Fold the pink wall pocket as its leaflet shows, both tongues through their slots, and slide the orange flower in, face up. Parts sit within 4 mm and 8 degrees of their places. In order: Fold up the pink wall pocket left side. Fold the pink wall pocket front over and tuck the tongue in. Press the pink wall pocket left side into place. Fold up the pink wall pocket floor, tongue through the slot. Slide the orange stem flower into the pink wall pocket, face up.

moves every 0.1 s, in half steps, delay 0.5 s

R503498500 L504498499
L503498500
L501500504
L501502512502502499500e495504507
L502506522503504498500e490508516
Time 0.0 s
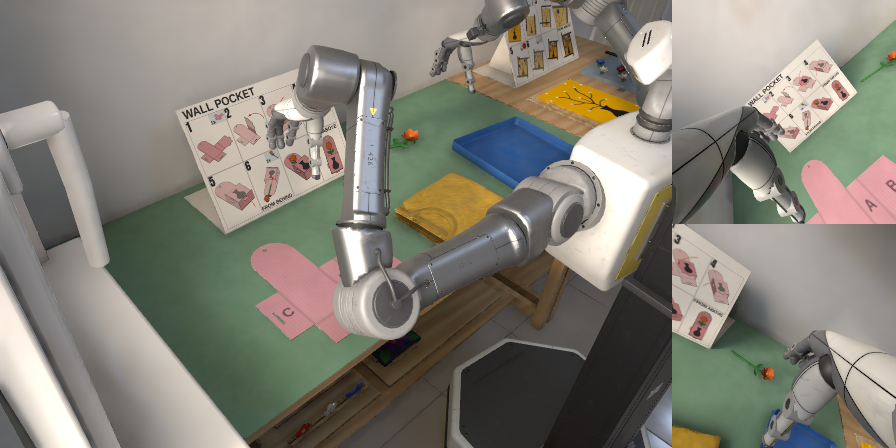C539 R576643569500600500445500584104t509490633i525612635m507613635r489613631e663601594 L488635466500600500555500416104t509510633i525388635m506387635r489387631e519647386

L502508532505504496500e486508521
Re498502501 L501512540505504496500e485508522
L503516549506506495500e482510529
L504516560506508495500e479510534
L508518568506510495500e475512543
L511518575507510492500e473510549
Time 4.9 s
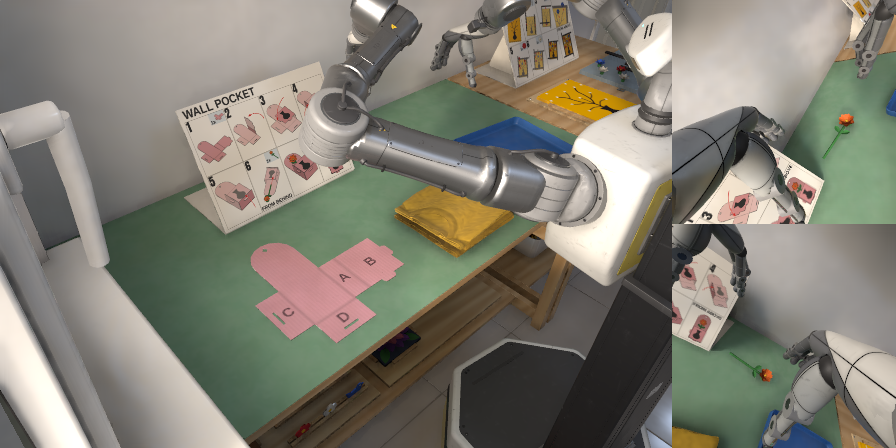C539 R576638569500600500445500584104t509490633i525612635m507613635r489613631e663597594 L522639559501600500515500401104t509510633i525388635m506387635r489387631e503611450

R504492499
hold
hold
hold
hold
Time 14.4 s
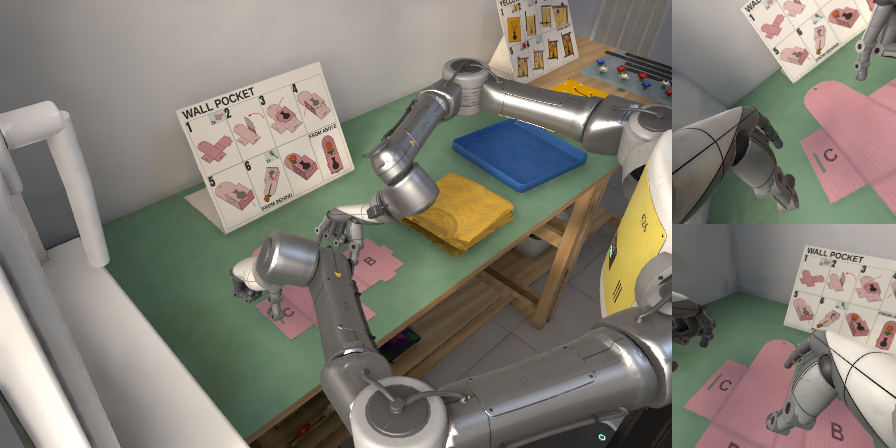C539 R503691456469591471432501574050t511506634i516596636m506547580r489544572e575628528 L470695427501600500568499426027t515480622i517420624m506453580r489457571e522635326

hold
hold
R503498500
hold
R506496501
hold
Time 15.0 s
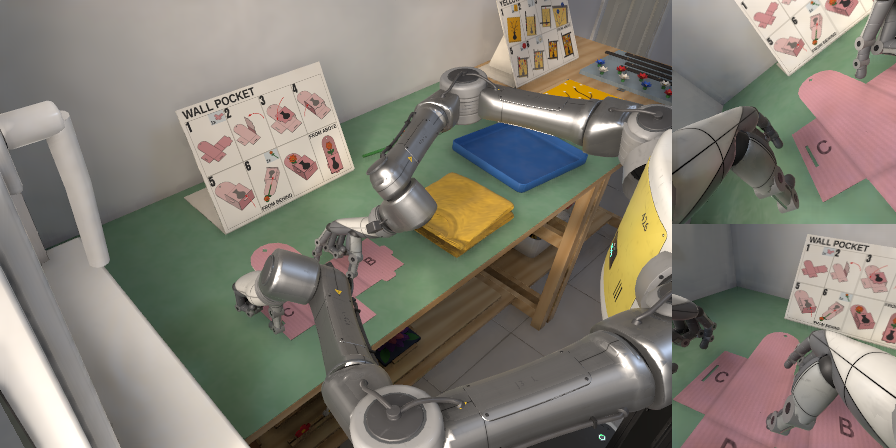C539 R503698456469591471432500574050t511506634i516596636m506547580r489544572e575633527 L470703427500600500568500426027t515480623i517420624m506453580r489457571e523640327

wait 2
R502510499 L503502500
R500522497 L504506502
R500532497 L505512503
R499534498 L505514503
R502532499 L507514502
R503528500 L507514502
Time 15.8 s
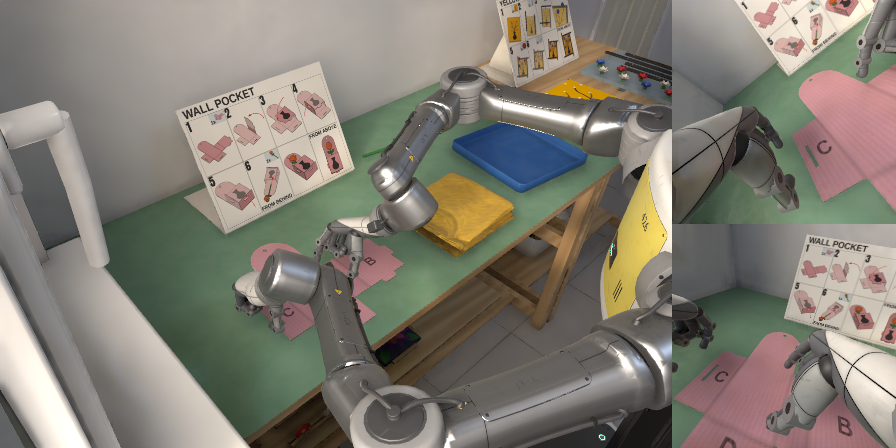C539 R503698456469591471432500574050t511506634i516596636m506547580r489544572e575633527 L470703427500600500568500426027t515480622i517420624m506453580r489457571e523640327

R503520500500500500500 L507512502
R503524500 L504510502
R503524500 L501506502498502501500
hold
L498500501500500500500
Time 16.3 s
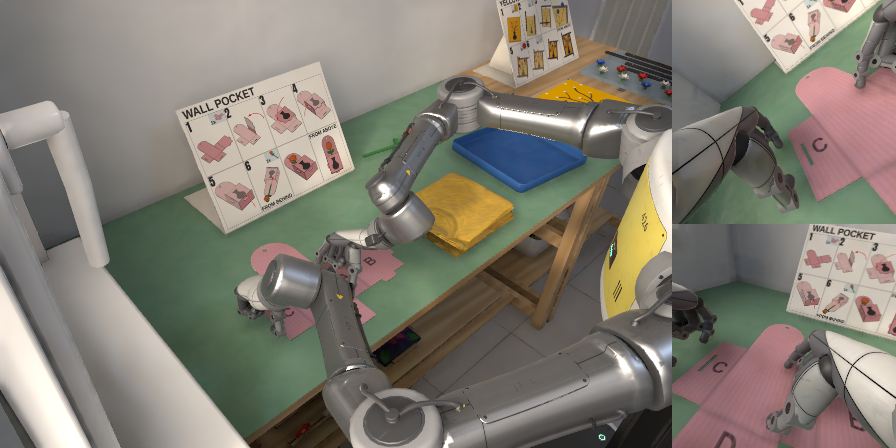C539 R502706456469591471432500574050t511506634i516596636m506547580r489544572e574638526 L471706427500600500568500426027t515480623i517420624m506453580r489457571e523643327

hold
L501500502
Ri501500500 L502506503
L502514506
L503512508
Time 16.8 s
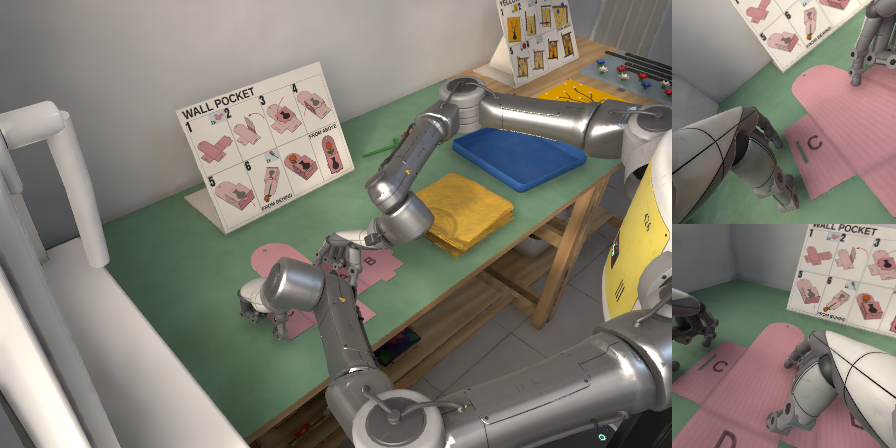C539 R503706456469590470433502574049t511506634i516596636m506547580r489544572e575638526 L472708427500600499567500426027t515480623i517420624m506453580r489457571e523644328

L506506508502500499500
Rt500499501 L509506508t500499500
L511506507
Ri499500500 L511506507i500499500
L509504508
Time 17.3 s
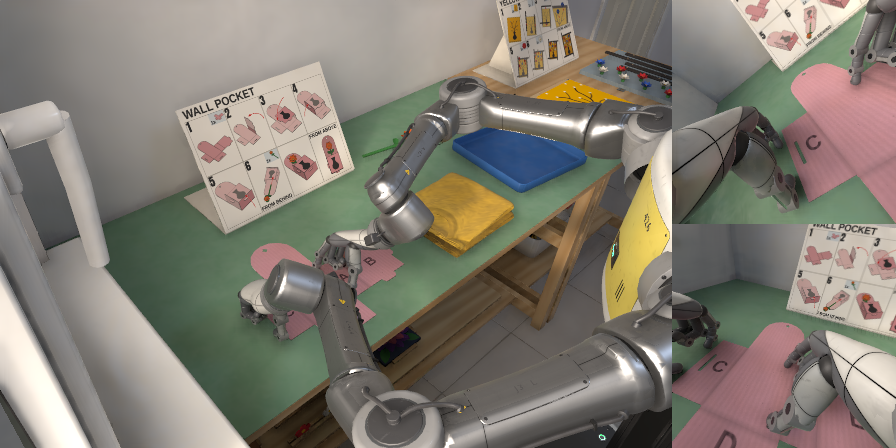C539 R503706456470590470433502574049t511506634i517596636m506547580r489544572e575638526 L472710428500600500567500426027t515480622i517420623m506453580r489457571e523645328

Rt500498500i499500499 L509500508i500499501
L509494508
L509488508502500499500
L509482508503500495500
L510476510510500490500
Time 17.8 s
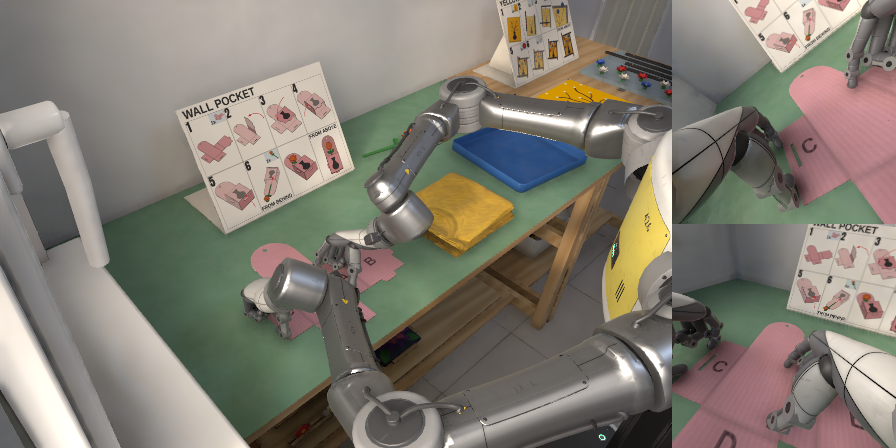C539 R503706456470590470433502574049t511506634i517596636m506547580r489544572e575638526 L473710429500600501568501426026t515479622i517420623m506453580r489457571e523646329

Ri500500501 L511472511513500484500t500501500
L514472514518500481500
L517474515520500480500t500501500
L519478518518500478500
L520480520518500478500
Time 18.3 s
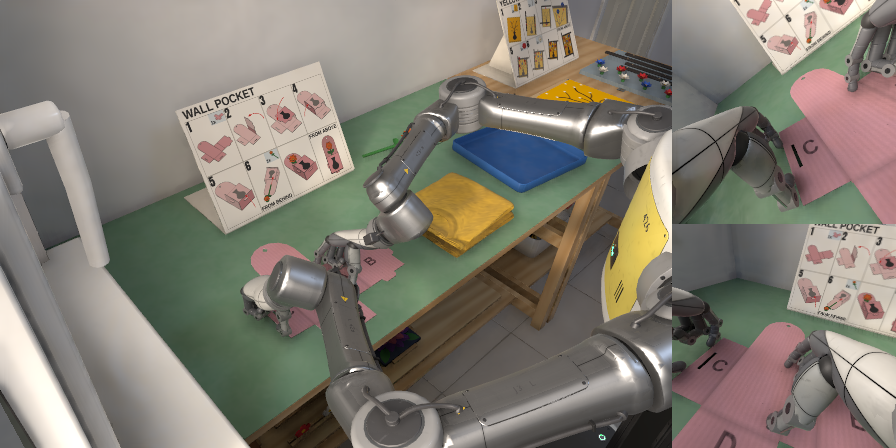C539 R502706456470590469432503573050t511506634i516596635m506547580r489544572e575638526 L473707429502600502568500426026t515479622i516419624m506453580r489457571e523645328

L522484521516500482500
L523486523510500487500t500502500i500497500
L515476526505502493500t499506504i500493504e494488512
L506464533503504495500t497512508i500491507e489478524
L487468545505504496500t497512510i500488511
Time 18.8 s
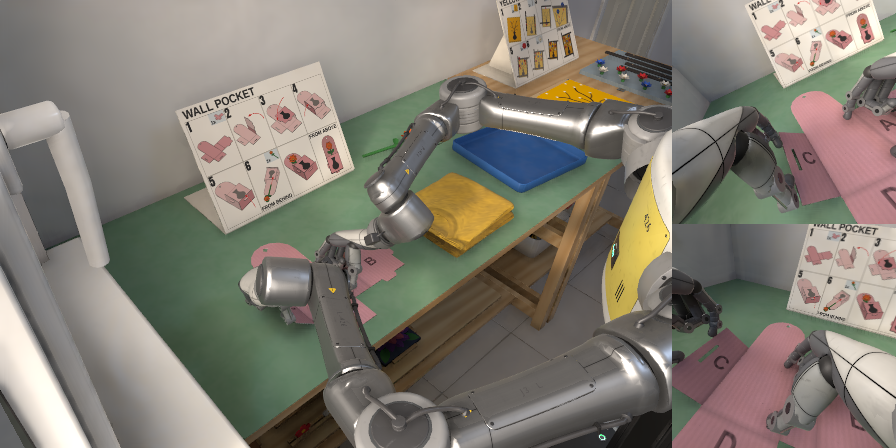C539 R503706456470590470432502574050t511506634i516596635m506547580r489544572e575638526 L476700432518597517568500426028t515480622i516419623m506453580r489457571e524642326

L475482558508506497500t497511507i501490509
L468498566509506495500t499504503i500494504
L466502567509506495500t500500501i500500501
L467506564508506497500i499502499
Ri499501500 L464508564508504497500t500499500
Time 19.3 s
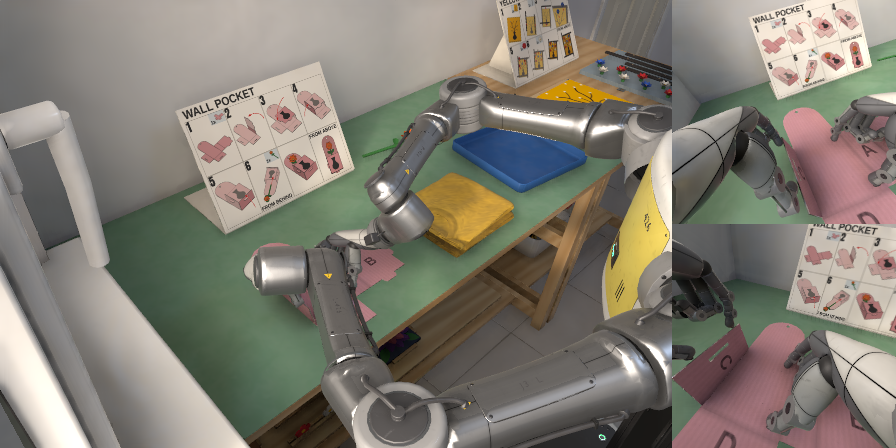C539 R503706456470590470433502574050t511506634i516596635m506547580r489544572e575638526 L479693439526593524567500426041t513489628i516410629m506453580r489457571e523640327

L465518563508504497500
L469528558508504497500
L480544539
L491556517503500500500
L497558502
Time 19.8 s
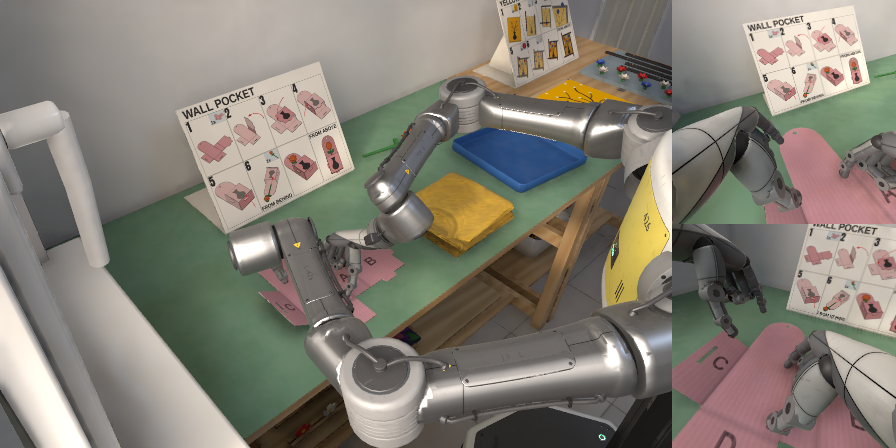C539 R503706456470590470433502574050t511506634i516596636m506547580r489544572e575638526 L471692455532590529562503422050t511495634i516404636m506453580r489457571e519642345

L499546498
L500532500
L502530499
L502530499
hold
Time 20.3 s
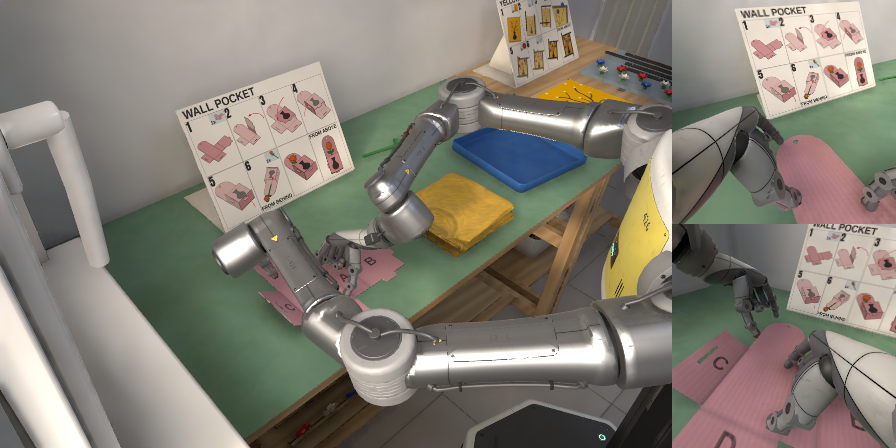C539 R503706456470590470432502574050t511506634i516596636m506547580r489544572e575638526 L466703466535588532560505420049t511494634i516404635m506453580r489456571e520648363

hold
R500510500t499495500i500503500 L502530499501502502500
R502496503t500499500i500499500 L502530499499502498500t500499501
R514476517t501504496i500495497 L502530499496500498500
R524460534504500502500t502508493i500491494 L503530498497500500500
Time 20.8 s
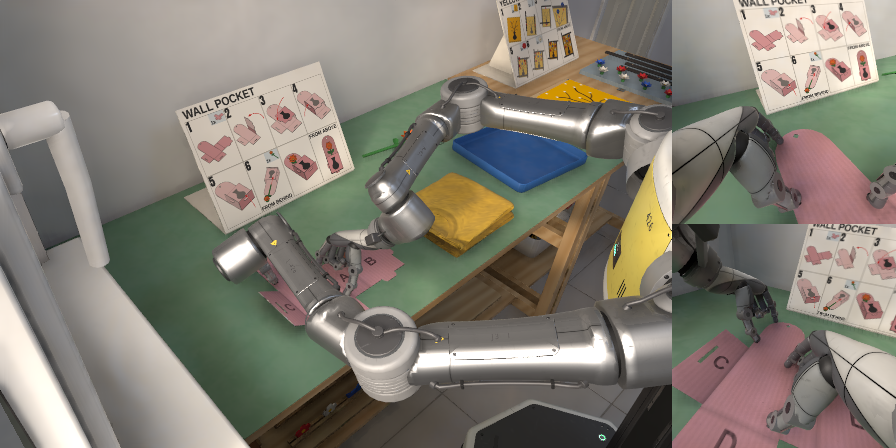C539 R503706456470590470432502574049t511507634i516597636m506547580r489544572e575638526 L466705466536588531561503421050t511495633i516404635m506453580r489456571e521651366

R532460554506500495500t502510490i500491491
R533476568511500489500t502509492i500491491 L506528495501502502500
R535490580515500483500t501504496i500496495 Lt501497501i500499501
R535498587518500481500t500501498i500496498
R535502590520500477500t500500499
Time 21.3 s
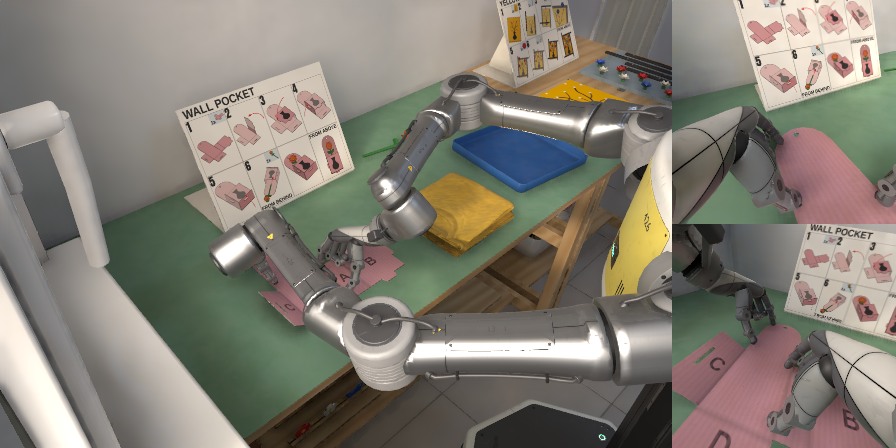C539 R505703458469591471433501574044t512510632i516593634m506547580r489544572e575637527 L465706467538588527561497421051t511496634i516405635m506453580r489456571e521649369

R533506591520500477500 Lt500499500
R532510589520500477500t500501501 Lt500495500i500505500m500500499r500500499
R531514585520500480500t500507501i501492498m500500498r500500498 Lt500488500i500511500m500500496r500500497
R526520571518500481500t500501500i500500499m500500499r500500499 Lt501484500i501515500r500500497
R520528555513500484500t500500499i500502500m500500501r500500501 Lt500485500i500513500m500500497r500500497
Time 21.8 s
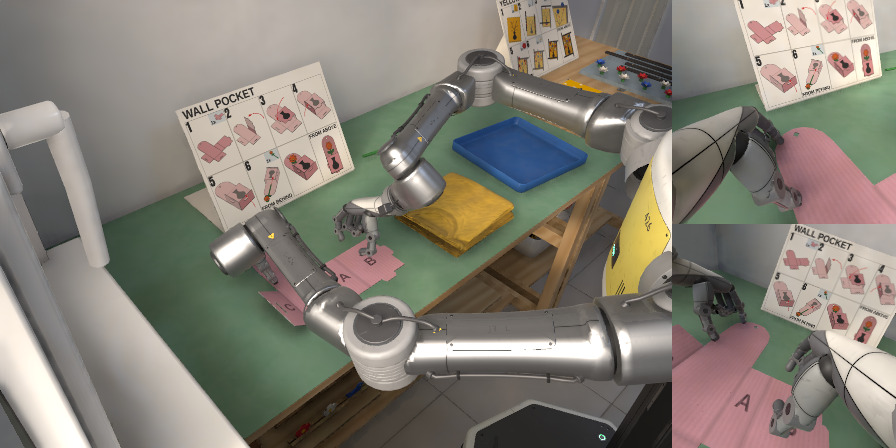C539 R514699477480596482433500574030t514519622i516582624m506547580r489544572e584628538 L466706466538589527561498421050t511495634i517404636m506453580r489456571e521649369

R511534530508500491500m500500501r500500501 Lt501487500i500509500m500500497r500500497
R502534509 Lt500490500i499506500m500500497r500500497
R497522500 Lt500493500i499503500m500500497r500499497
Lt500494501i499502500m500500497
Lt500495501i499500500m500500499
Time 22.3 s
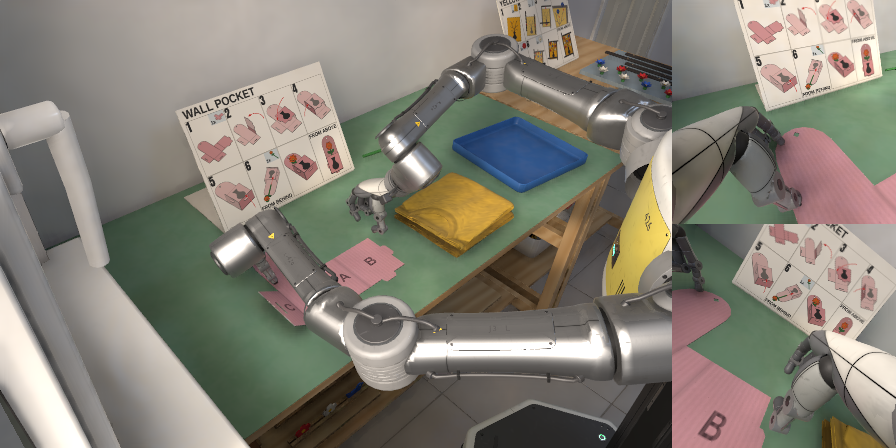C539 R523703499497600497433500574025t515522623i517578623m506547579r489544570e592622544 L466706466538589527561498421049t511495634i517407636m506453576r489456568e521649369

Lm500500501r500500501
R499500498 Lt500496500i499499500m500500503r500500503
Lt500497500m500500504
R498502497 Lr500500503
R496502498 Lm500500502
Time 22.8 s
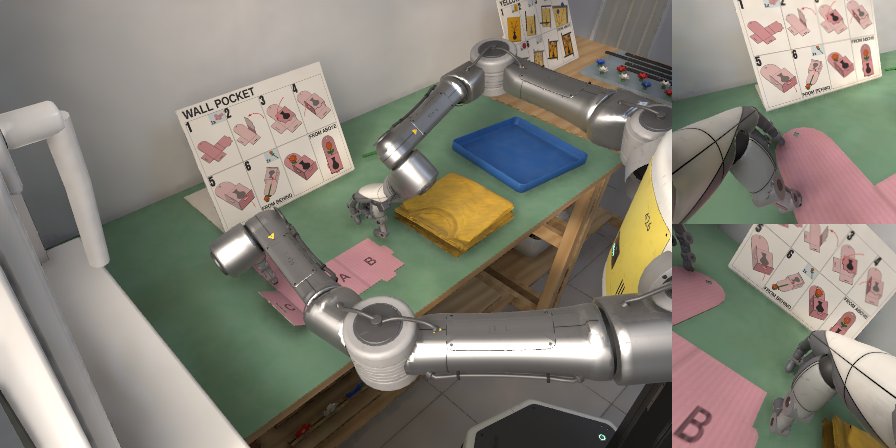C539 R524708501500600500433500574027t515521622i517580623m506547580r489544571e593625545 L466706466538589527561498421049t511495634i517407636m506452572r489455564e521649369

R496502498 Li499498500m500500502r500501502
hold
Lt500498501
Lm500500501r500500501
R497504500 Lt500498500
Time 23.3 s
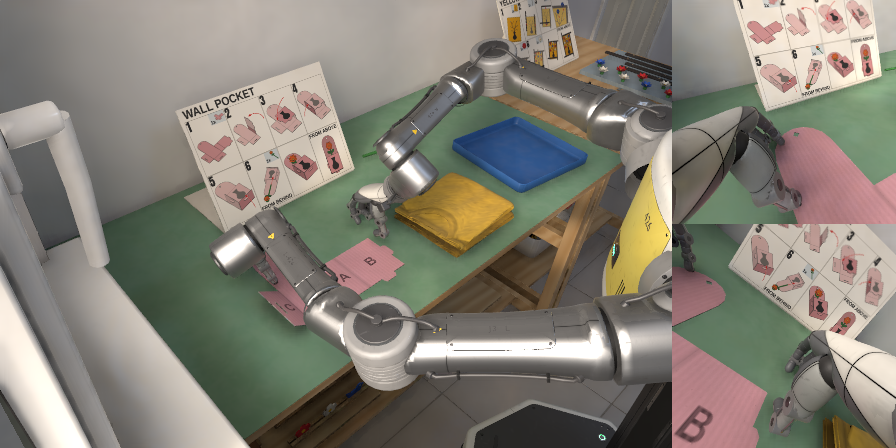C539 R524708501500600500433500574027t515521622i517580623m506547580r489544571e593625545 L466706466538589527561498421049t511495634i517407636m506453576r489456567e521649369

R495510497502502499500
R493516495 Lt500497500i499499500
R492512493 L503528495
R494508492
R493506491i500501501 Li499498500
R491506492t500500501 Lt500498501
R491506492
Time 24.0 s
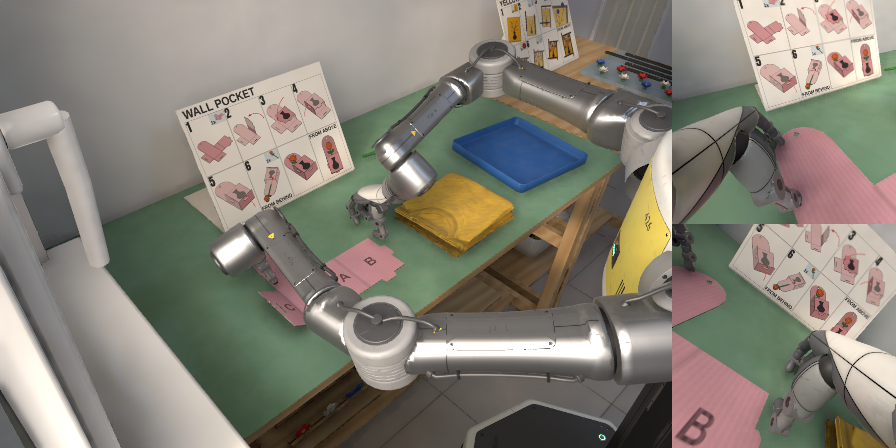C539 R523709501500600500433500574027t515521622i517580623m506547580r489544571e592625544 L466706466538589527561498421049t511495634i517407636m506453578r489456570e521649369

R494502492i500502501
R495496494 Lt500498500
R495482494i500502501
R492458493 Lt500497500i499499500
R489438489i500499500 Li499498500
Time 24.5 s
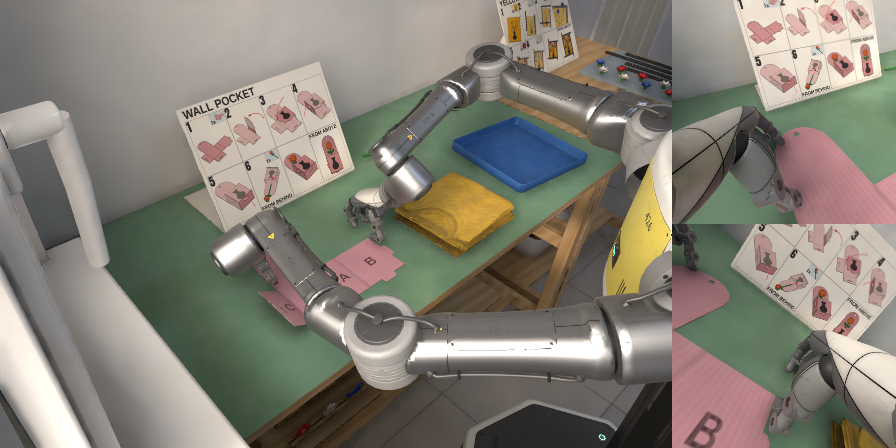C539 R521710500500600501433499575026t515521622i517580623m506547580r489544571e590626542 L466706466538589527561498421049t511495634i517407636m506453578r489456570e521649370

R482426484
R474422477
R467424470 L505528496
R462428464 Lt500498501
R458436459
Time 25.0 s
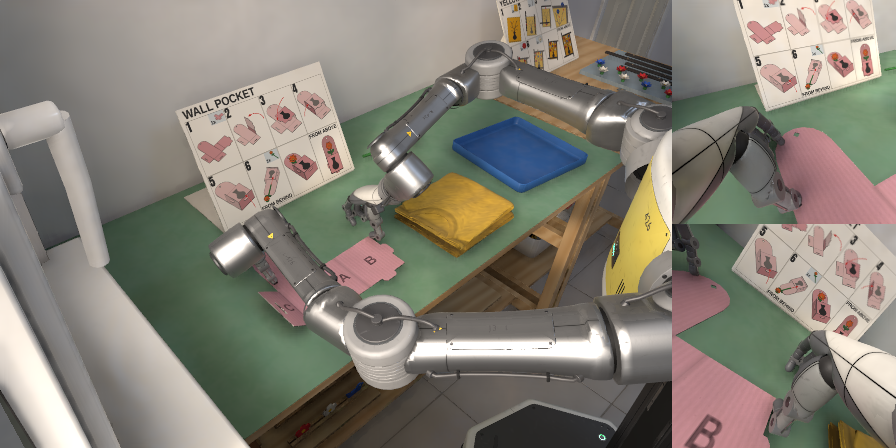C539 R521706499500600501433500574029t515520623i517582624m506547580r489544571e590624542 L465706466538589527561498421049t511496633i517407636m506453578r489456570e521649370

R453444456t500501500
R447452452502500496500t500501499 Lt500498500
R444460448507500492500
R444472448511500489500 Lt500497500
R446482451513500487500
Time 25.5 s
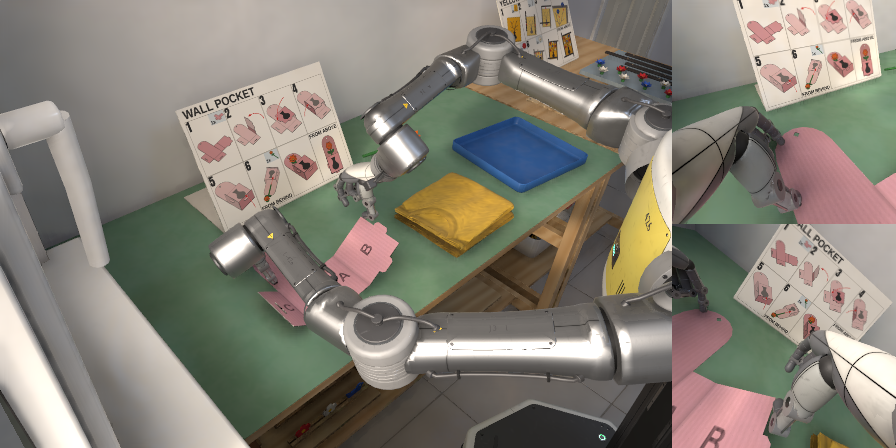C539 R515687493500600500433500574028t515520623i517581624m506547580r489544571e586615539 L465706466538589527561498421049t511495634i517407636m506453578r489456570e521649370

R451494457513500487500
R458502462513500487500
R462508468511500489500 Lt500498501
R467510470t500499501
R468514472492500503500
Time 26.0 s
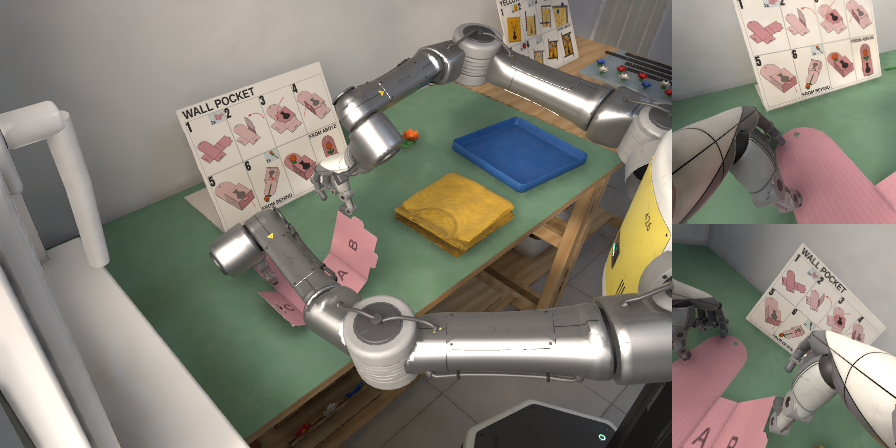C539 R502676482506600504433501574026t515521622i517581624m506547580r489544571e574610524 L465706466538589527561498421049t511496633i517407636m506453578r489456570e521649370

R466520473479502512500t499496501i499503500 Lt500498500
R462528474469506512500t499496501 Lt500498500
R459532474463510508500
R459540474461514505500t499494504i500504504
R461544477461516502500t499496503i500502503
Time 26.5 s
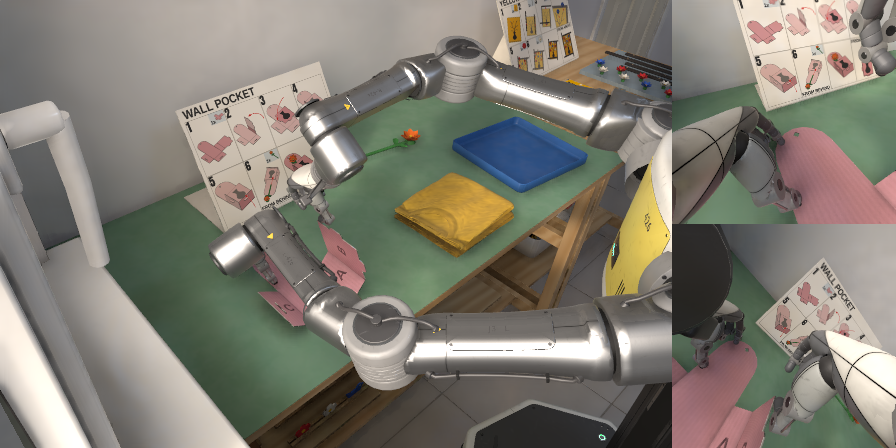C539 R492676472516598513433501575026t515521622i517581624m506547580r489544571e563610506 L465706466538589526561498421049t511495634i517407636m506453578r489456570e521649370

R466550479463518501500t498491505i500505505
R469552486464518500500t499497502i500502501
R475554491466520502500t498493503i500504504
R482552496466520502500t499497500i500501501
R487548500469518499500t498493502i500504504
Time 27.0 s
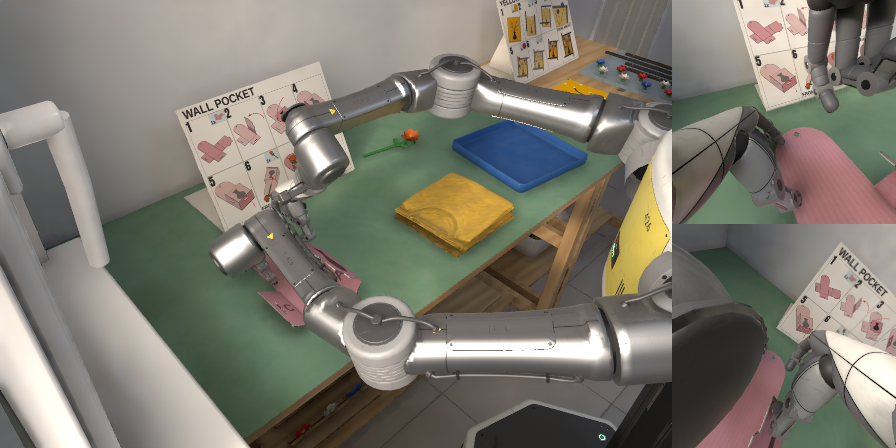C539 R482682464510599488438516577034t514516624i516585625m506547580r489544571e561619504 L465706466538589527561498421049t511495634i518407636m506453578r489456570e521649370

R492536503474516500500t500499499i500501501 Lm500500501
R501514504485514507500t499498502i500503504
R508500507493510511500t499497502i500506503
R507504505t499492502i501508502 Li499498500r500500501
R501518502t499494500
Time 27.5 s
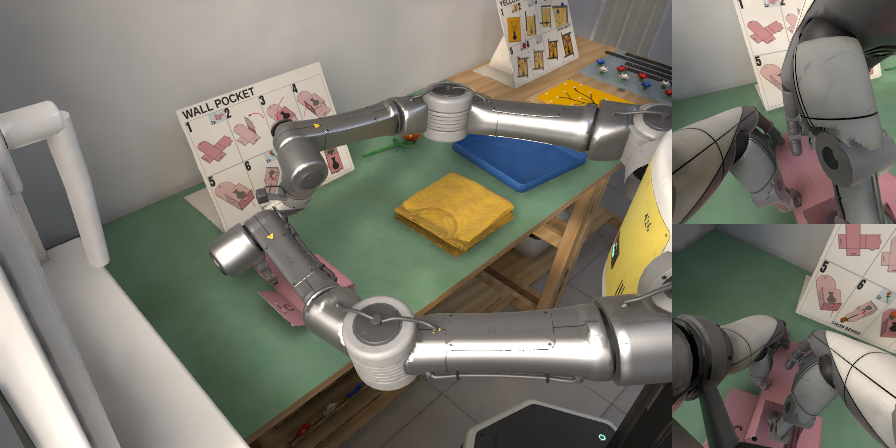C539 R475695459506590457451540577046t512507630i516591631m506547580r489544571e561632503 L465706466538589527561498421049t511495633i518407636m506453578r489456570e521649370

R498524501i500502500
R500518500t500500501
R502514499t500501501
hold
Rt500502500i499503500
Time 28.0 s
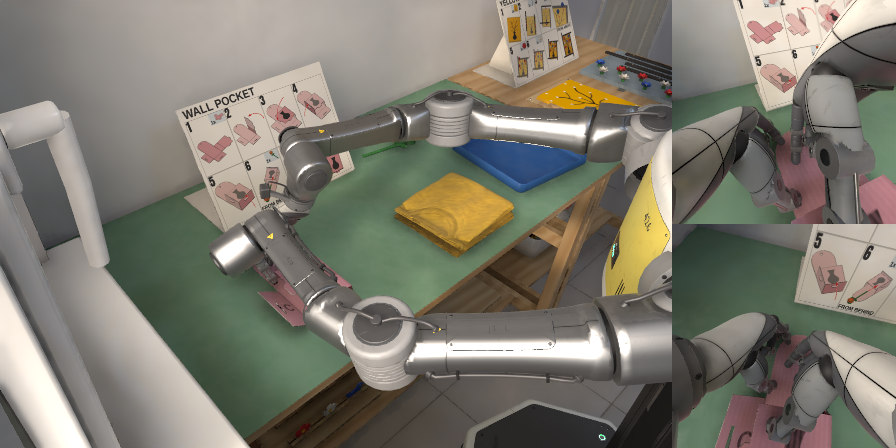C539 R474699460497584446456548576057t511500632i516599635m506547580r489544571e564637508 L465706466538589527561498421049t511495633i518407636m506453579r489456570e521649370

hold
Rt500502500i499504499 L505522496i499498499
Rt500502500 L505508496t500500501i499497499e499500493
Ri499505499 L494490489t500499501m500500501r500500501e497490492
Rt500502500 L471468469e495480494
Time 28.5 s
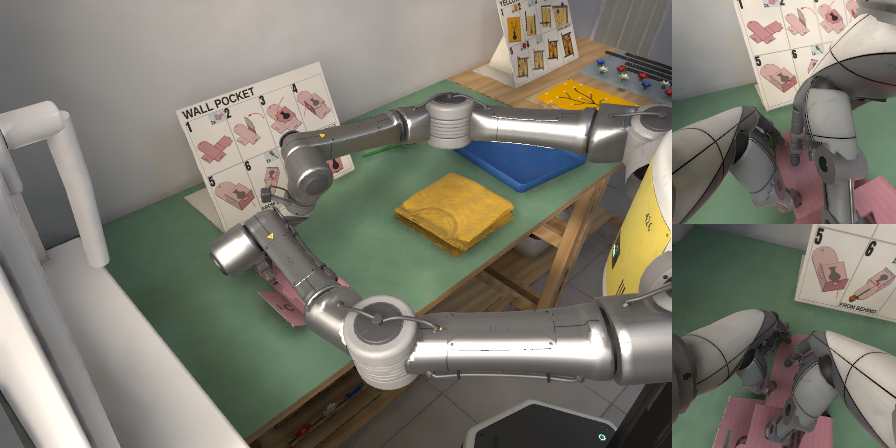C539 R474701460497585447456547577060t510497632i517598636m506547580r489544571e564638508 L465706466538589527561498421049t511495633i518407636m506453579r489456571e521649370

R505510496496500498500i499507499 L451456447503494500500
Rt500502500i500508499 L446470428500484497500t500500499
Ri500509499 L456498425498476497500
R503512498t500502500 L484518434498476497500
Rt500502501i500509499 L510526454499482498500
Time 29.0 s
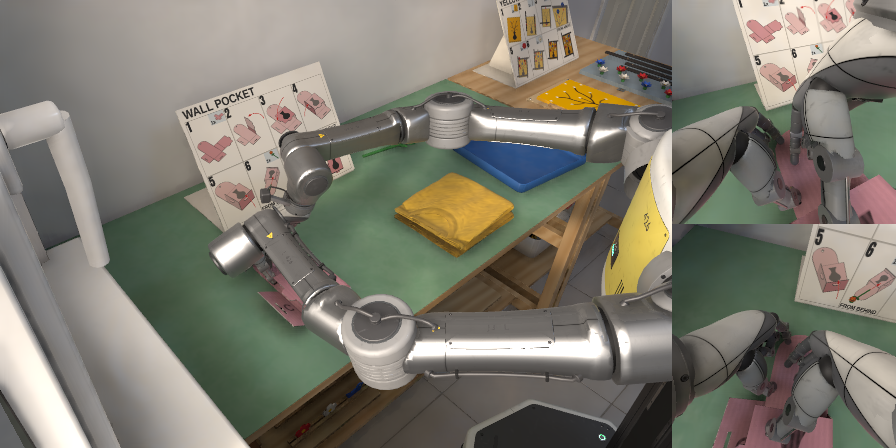C539 R474701460497585447456546577057t510499632i516597635m506547580r489544571e564638508 L465706465538589526560497420049t511494634i517404635m506453579r489456571e521648369

Rt500502501 L525524473
Rt500502501i500510499 L524516489
Rt500502500
Ri501510499 L506502501
Rt500501500i501511498
